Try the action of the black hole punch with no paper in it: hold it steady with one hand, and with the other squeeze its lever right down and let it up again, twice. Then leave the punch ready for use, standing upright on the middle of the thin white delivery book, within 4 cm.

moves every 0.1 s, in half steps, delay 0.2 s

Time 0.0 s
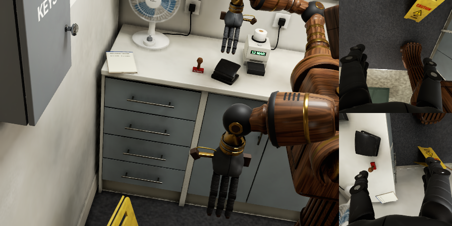C536 R589692657500600500490500401126t500425645i523574647m500574647r477574647e673651663 L557692438500600500511500599126t500576645i523426647m500426647r477426647e635607414

hold
Rr500503499
Rr500511495
Rr500517491
Rr500519489
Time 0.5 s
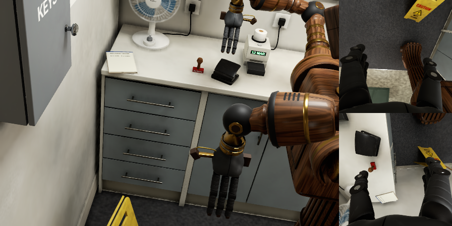C536 R589692657500600500490500401126t500425645i523574647m500574647r477577646e673651663 L557692438500600500511500599126t500576645i523426647m500426647r477426647e635607414

Rr500514491
Rr500512491
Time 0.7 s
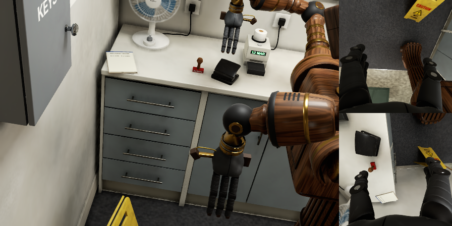C536 R589692657500600500490500401126t500425645i523574647m500574647r477588640e673651663 L557692438500600500511500599126t500576645i523426647m500426647r477426647e635607414

Rr500509493
hold
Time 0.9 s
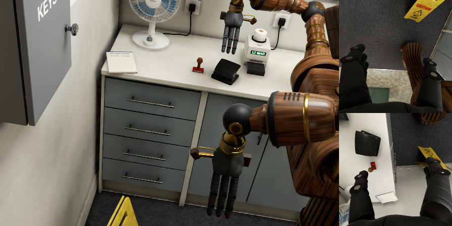C536 R589692657500600500490500401126t500424645i523574647m500574647r477595635e673651663 L557692438500600500511500599126t500576645i523426647m500426647r477426647e635607414

Rr500504497
R491506504494500502500
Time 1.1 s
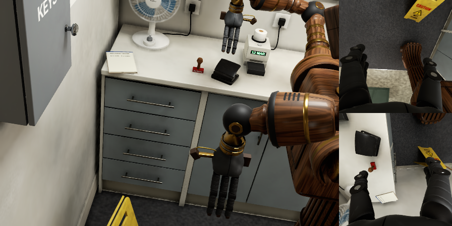C536 R589692657500600500490500401126t500424645i523574647m500574647r477601631e673651663 L557692438500600500511500599126t500576645i523426647m500426647r477426647e635607414

R472514512490502507500
R452526521481506512500
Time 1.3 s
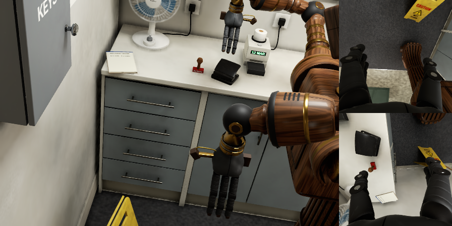C536 R588693657499600499490499401126t500424645i523574647m500574647r477602629e673651663 L557692438500600500511500599126t500576645i523426647m500426647r477426647e635607414

R437536530474508516500
R424544535470508522500
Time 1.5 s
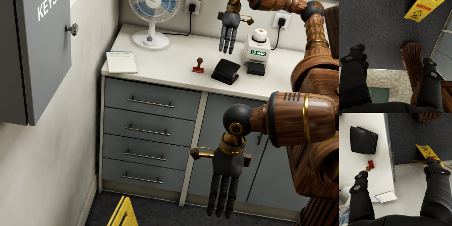C536 R583695659495600492488492401126t500424645i523574647m500574647r477603629e671651663 L557692438500600500511500599126t500576645i523426647m500426647r477426647e635607414

R415548539468510527500
R415552539467512530500
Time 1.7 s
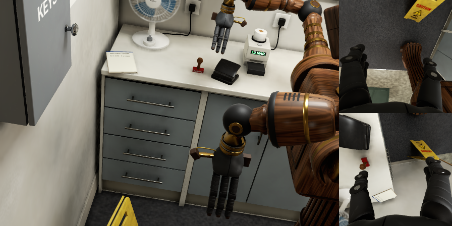C536 R574700663487597481486479403126t500424645i523574647m500574647r477603629e667650663 L557693438500600500511500599126t500576645i523426647m500426647r477426647e635607414

R416552538467514530500
R419552535470514531500
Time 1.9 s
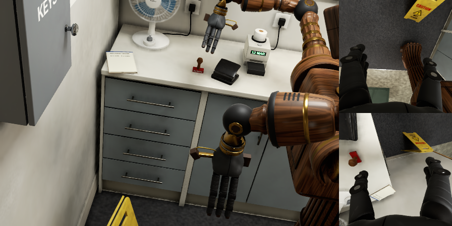C536 R565706667476592469485465408126t500424645i523574647m500574647r477603629e662649663 L557693438500600500511500599126t500576645i523426647m500426647r477426647e635607414

R425550533475516533500
R430548530477518532500
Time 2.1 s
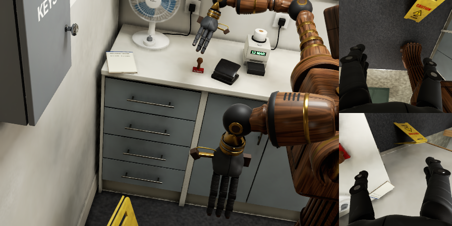C536 R555712671465585460484453413126t500424645i523574647m500574647r477603629e655649662 L557692438500600500511500599126t500576645i523426647m500426647r477426647e635607414

R434546529481522532500 L502498499
R437546525486526532500
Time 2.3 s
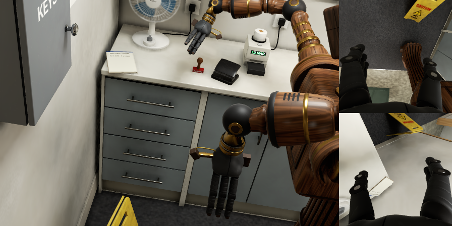C536 R547717674453576455485443419126t500424645i523574647m500574647r477603629e649651662 L557693438500600500511500599126t500576645i523426647m500426647r477426647e635607414

R440544522486530534500
R449542518494538531500
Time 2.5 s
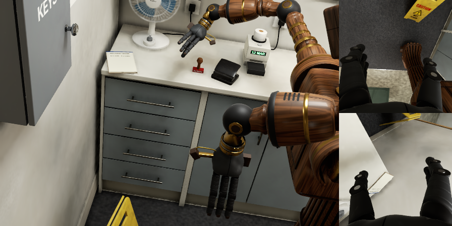C536 R540722677440567456484437424126t500424645i523574647m500574647r477603629e645653662 L557692438500600500511500599126t500576645i523426647m500426647r477426647e635607413

R458540509503546527500
R470532502510548522500
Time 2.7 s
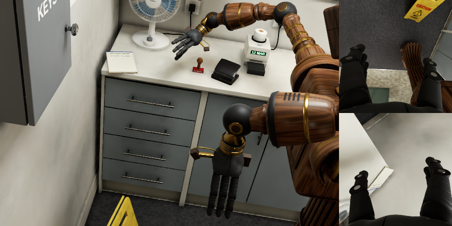C536 R534727679428559464482433428126t500424645i523574647m500574647r477603629e644656663 L557692438500600500511500599126t500576645i523426647m500426647r477426647e635607413

R487524495515546513500
R493516488519544509500
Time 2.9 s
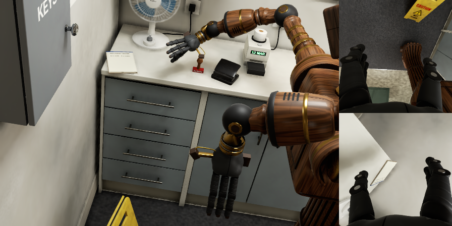C536 R530731680418553480474433430126t500424645i523574647m500574647r477603629e648659665 L557692438500600500511500599126t500576645i523426647m500426647r477426647e635607414

R494502487517538510500
R502496490511526506500
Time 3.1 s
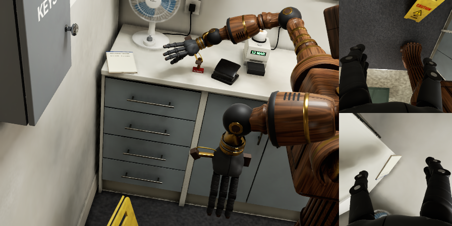C536 R529733680414551498464438430126t500424645i523574647m500574647r477603629e653662666 L557692438500600500511500599126t500576645i523426647m500426647r477426647e635607414

R509498492506518499500e519516505 Le500500500
R512500493506516498500
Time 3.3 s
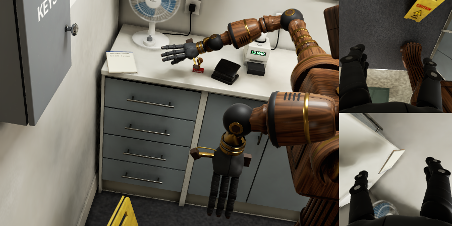C536 R529732679413549509459440432126t500424645i523574647m500574647r477603629e654663667 L557692438500600500511500599126t500576645i523426647m500426647r477426647e635606413

R511498491507516497500
R509494492507516497500
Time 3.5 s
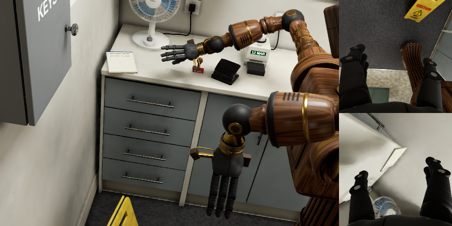C536 R530733679415550515454442433126t500424645i523574647m500574647r477603629e657665667 L557693438500600500511500599126t500576645i523426647m500426647r477426647e635607414

R510496493506516499500
R510496493506516499500
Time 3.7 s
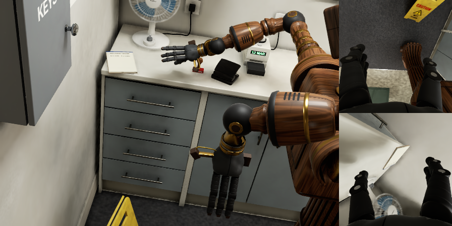C536 R531732678416550522449444435126t500424645i523574647m500574647r477603629e657665667 L557692438500600500511500599126t500576645i523426647m500426647r477426647e635607414

R521492493508524494500
R540488491512538488500
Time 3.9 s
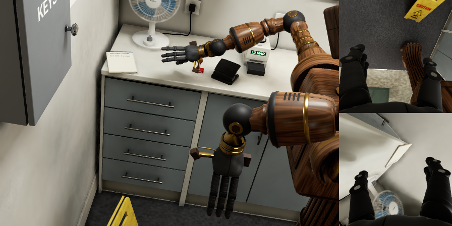C536 R533732677418550528445446436126t500424645i523574647m500574647r477603629e657664667 L557692438500600500511500599126t500576645i523426647m500426647r477426647e635607414

R557484491513550484500
R571482493512556477500
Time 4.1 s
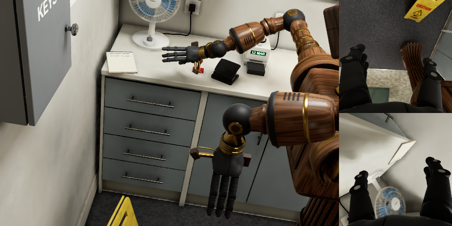C536 R537731677425551542435451443126t500424645i523574647m500574647r477603629e655661666 L557692438500600500511500599126t500576645i523426647m500426647r477426647e635607414

R583480496510558472500
R592480501504560468500
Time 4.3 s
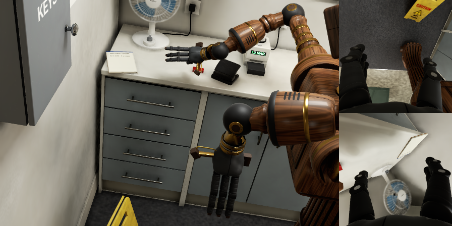C536 R545729677440554558420459456126t500424645i523574647m500574647r477603629e650651663 L557692438500600500511500599126t500576645i523426647m500426647r477426647e635607414

R598482505501560467500
R602490508499562468500
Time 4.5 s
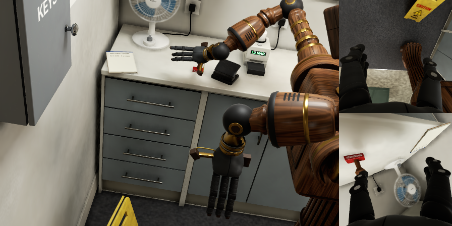C536 R555727677461559570408469474126t500424645i523574647m500574647r477603629e644642658 L557693437500600500511500599126t500576645i523426647m500426647r477426647e635607414

R604500509497562468500
R603516512497562473500
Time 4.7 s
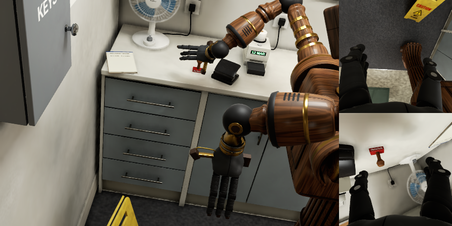C536 R567726678485562577402481496126t500424645i523574647m500574647r477603629e640636653 L557692438500600500511500599126t500576645i523426647m500426647r477426647e635607414

R596530515495560478500
R581538517495552485500
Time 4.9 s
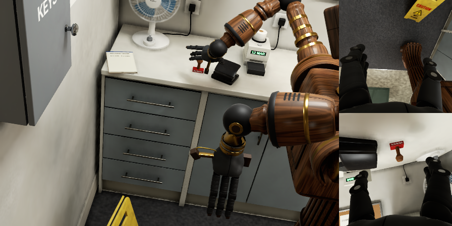C536 R579727679509563577402491519126t500424645i523574647m500574647r477603629e637635652 L557693437500600500511500599126t500576645i523426647m500426647r477426647e635607414

R565538513498540490500
R547530508499528494500
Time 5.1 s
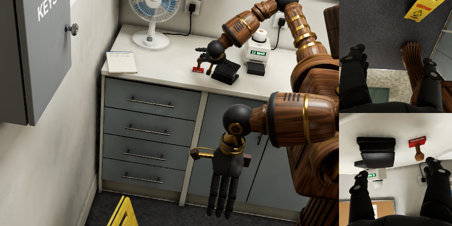C536 R589731680527564572408497538126t500424645i523574647m500574647r477603629e636638653 L557692438500600500511500599126t500576645i523426647m500426647r477426647e635607414

R530520504498518496500
R514508503499510498500
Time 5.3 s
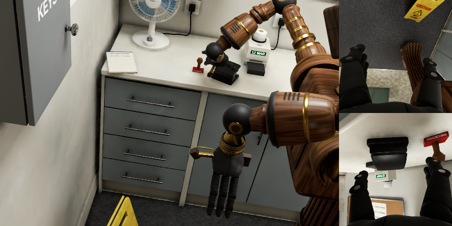C536 R595735681537563568412499548126t500424645i523574647m500574647r477603629e636641654 L557692438500600500511500599126t500576645i523426647m500426647r477426647e635607414

hold
hold
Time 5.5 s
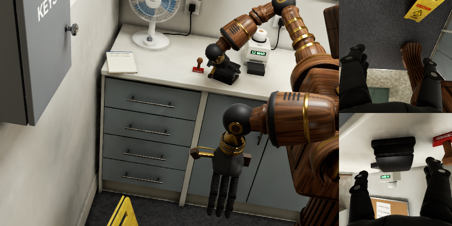C536 R597736682540563566414500552126t500424645i523574647m500574647r477603629e636642655 L557692438500600500511500599126t500576645i523426647m500426647r477426647e635607414

R508516508
R513534516
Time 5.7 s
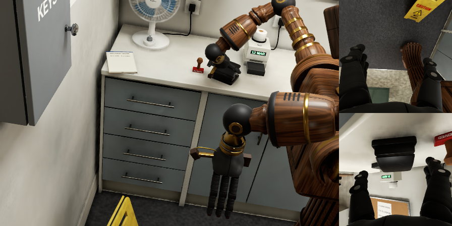C536 R596736682540563566414500552126t500424645i523574647m500574647r477603629e636642655 L557692438500600500511500599126t500576645i523426647m500426647r477426647e635607414

R516548521
R515554524501500502500
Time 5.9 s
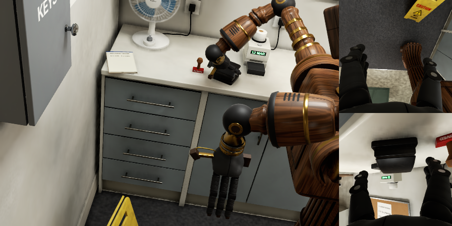C536 R598740683540563566414500552126t500424645i523574647m500574647r477603629e636645657 L557692438500600500511500599126t500576645i523426647m500426647r477426647e635607414

R513544520
R508530514
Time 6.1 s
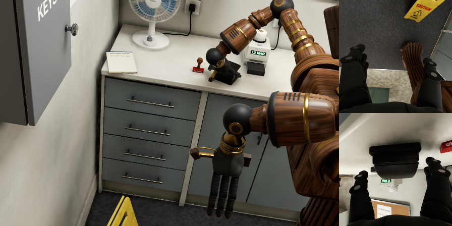C536 R600746686540563566415500552126t500424645i523574647m500574647r477603629e636649658 L557692438500600500511500599126t500576645i523426647m500426647r477426647e635607413

R504514505500500500500
hold
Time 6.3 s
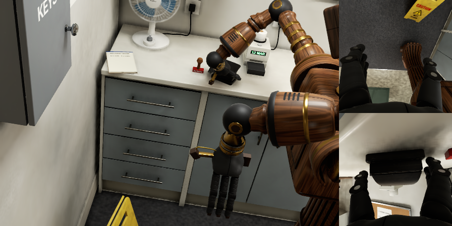C536 R601750688540563566415500552126t500424645i523574647m500574647r477603629e636651659 L557692438500600500511500599126t500576645i523426647m500426647r477426647e635607413

R500500500
hold
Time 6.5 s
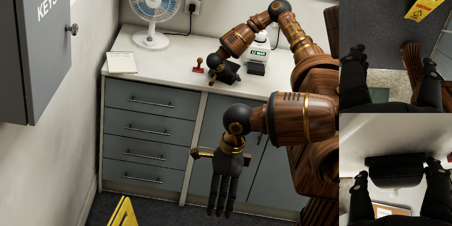C536 R601750688540563566415500552126t500424645i523574647m500574647r477603629e636651659 L557692438500600500511500599126t500576645i523426647m500426647r477426647e635607414

Rt500504500i500496500m500496500
Rt500512500i500488500m500488500
hold
Rt500510499i500489499m500489499
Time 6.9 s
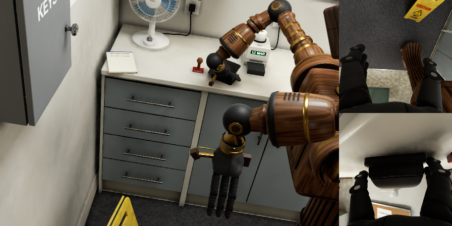C536 R601750688540563566415500552126t500426645i523571647m500571647r477603629e636651659 L557692438500600500511500599126t500576645i523426647m500426647r477426647e635607414

Rt500508500i500502500m500489500
Rt500507500m500496500
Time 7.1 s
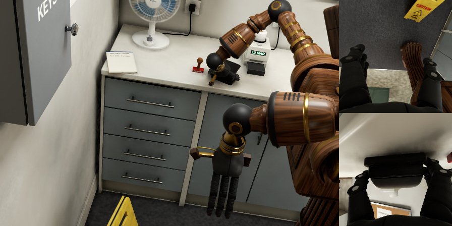C536 R601750688540563566415500552110t500435645i523565647m500563647r477603629e636651659 L557692438500600500511500599126t500576645i523426647m500426647r477426647e635607414

Rt500506500m500495500
Rt500501501i500491501m500494501r500499501
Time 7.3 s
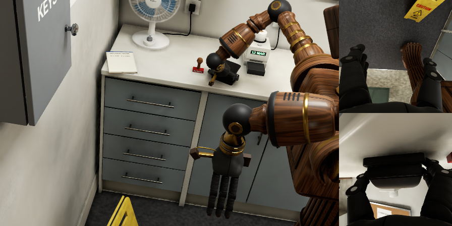C536 R601750688540563566415500552101t500438645i523564646m500557647r477603629e635651659 L557692438500600500511500599126t500576645i523426647m500426647r477426647e635607414

Rt500515503i500478502m500481501r500496504
Rt500530502i500467501m500470500r500494505
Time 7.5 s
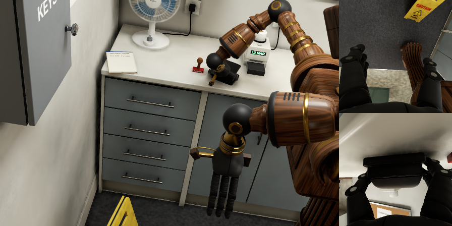C536 R601750688540563566415500552101t500440645i523567647m500558646r477603629e636651659 L557692438500600500511500599126t500576645i523426647m500426647r477426647e635607414

R502496499t500536500i500469501m500468499r500494505 Lt500496500i500504500m500504500r500504500
R502480499t500538499i500467500m500467498r500492506 L507506501504492500500t500488500i500512500m500512500r500512500
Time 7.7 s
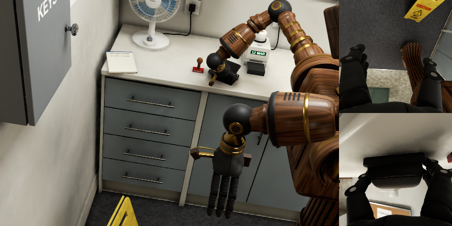C536 R601750688540563566415499552100t500439646i523562647m500556647r477601631e636651659 L557692438500600500511500599126t500576645i523426647m500426647r477426647e635607414

R500462496501498497500m500466498r500494504 L512512503508484499500t500488500i500512500m500512500r500512500
R501454473503484497500 L517518504512476497500t500490500i500511500m500511500r500511500
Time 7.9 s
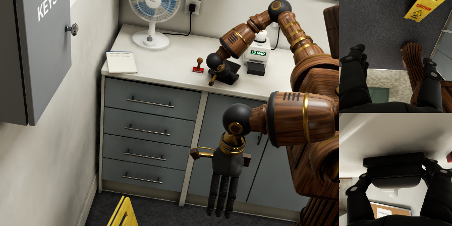C536 R601750688540563566415499552097t500441646i523561647m500556647r477595636e637651660 L557693438500600500510500600126t500574645i523428647m500428647r477428647e635608412

R498452451504468498500i500466500r500499500 L522524506515468495500t500493500i500510500m500510500r500510500
R484460444502456499500 L526530509519462494500t500494500i500504500m500504500r500504500
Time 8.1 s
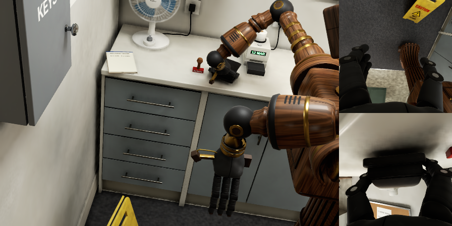C536 R601745687539562568413500550097t500442646i523562647m500557647r477588640e642651661 L559694439501600504502496600110t500565645i523438647m500438647r477438647e636611408

R472468445499448498500 L529534511523458492500t500494500i500504500m500504500r500504500
R463476451498448494500 L529536516524454490500t500500501
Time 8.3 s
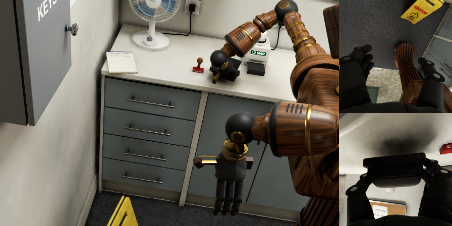C536 R600741681529562573407500537097t500442646i523562647m500557647r477585642e648653663 L561697440501599511488489599101t500562646i523443647m500443647r477443647e637616401

R458482457495450493500 L527538517521456489500t500502500
R457486462495452493500 L521536517518460486500t500498499i500502500m500502500r500502500
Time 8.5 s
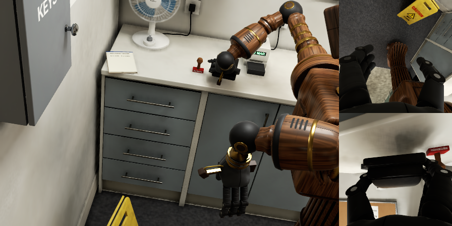C536 R596738675514563577401501517097t500442646i523562647m500557647r477584643e651654664 L564701442502598520472481594097t500559646i523444647m500444647r477444647e639627391

R463490464495456493500 L518532516517464484500t500496499i500500499m500500499r500500499
R462494467494458496500 L516530521519466483500t500485500i500507500m500507500r500507500
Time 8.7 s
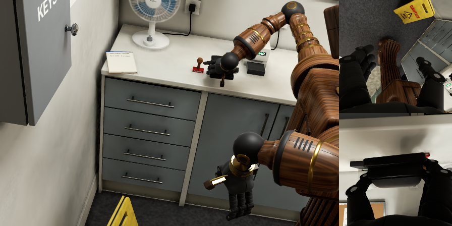C536 R590736671501564577400504498097t500442646i523562647m500557647r477584643e654655665 L567706444502596529455475586098t500560646i523445647m500445647r477445647e639639383

R455496461491454495500 L512536528521466478500t500498500i500501500m500501500r500501500
R449498452491448495500 L509542531523464473500
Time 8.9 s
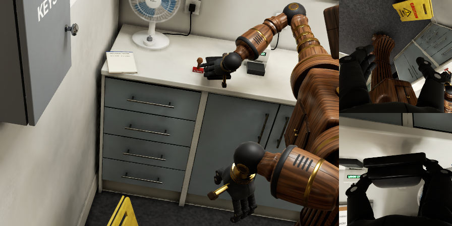C536 R586735667490566575402506481097t500442646i523562647m500557647r477584643e656657665 L569709446504593536443473577094t500557645i523446647m500446647r477446647e638653377

R445502450491446495500 L507544532525466467500t500504499
R446510447490446498500 L504542535529470466500i500498500m500498500r500498500
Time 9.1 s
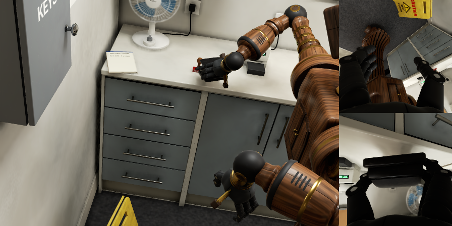C536 R580735662478569569408508463097t500442646i523562647m500557647r477584643e658660666 L570713449507590544430473566087t500552646i523448647m500448647r477448647e636665374

R448518444489446500500 L502542534529470466500i500499500m500499500r500499500e491566495
R450528441489446505500 L503540536530472468500e497572497
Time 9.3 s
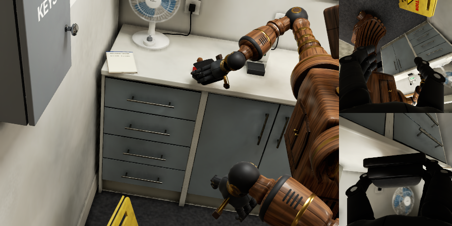C536 R574736656466571561417508444097t500442646i523562647m500557647r477584643e659662667 L571718453512583554419476554091t500555645i523447647m500447647r477447647e634672374

R455536437491448508500e509544507 L504538533530474468500e499552498
R460544432492450512500 L504538533531474467500e504530500
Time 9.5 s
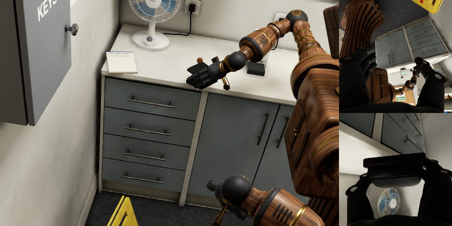C536 R568739650454574549431505428097t500442646i523562647m500557647r477584643e661667668 L571722458516574565411482542092t500556645i523446647m500446647r477446647e634680373

R469552428494452520500e518570505 L504538535531472467500e507546501
R481554430494454527500t500534499i500465500r500505497e513558505 L504534535528474468500e516580502
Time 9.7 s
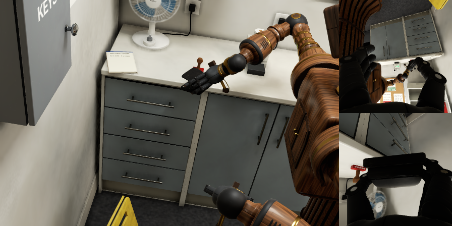C536 R563743643443573537446500416097t500442646i523562647m500557647r477584643e661671668 L571727462517564575405490531092t500556645i523446647m500446647r477446647e634684373

R494546441496464526500e525560502 L506528530523478473500
R503536453495474524500e545592498 L505524522516482476500
